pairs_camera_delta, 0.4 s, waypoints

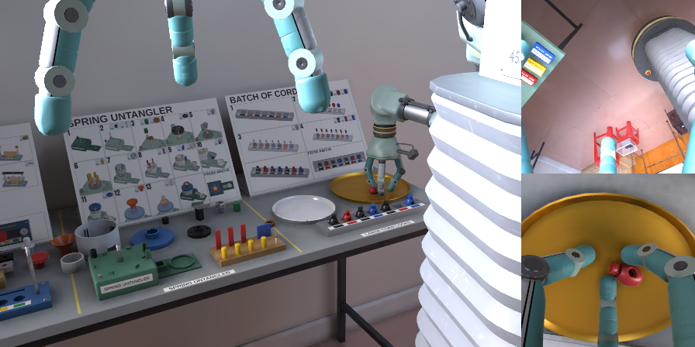R 336 38 1393, 5 94 35, -98 11 -16, 30, tips 0 -23 147, 20 12 147, -20 12 147. L -46 -54 318, 5 94 34, -15 -33 93, 142, tips 0 82 147, 71 -41 147, -71 -41 147. Base. Camera 553, -5 -94 -34

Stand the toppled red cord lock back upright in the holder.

R: grip=-6 thumb thumb_x=+0 thumb_y=-1 thumb_z=+0 index index_x=-4 index_y=-2 index_z=+1 middle middle_x=+4 middle_y=-3 middle_z=+1 | L: position x=+0 y=+0 z=+0 rotation rx=+0.1 ry=+0.0 rz=+0.0 | base forward=+0 left=+0 turn_left=+0.0
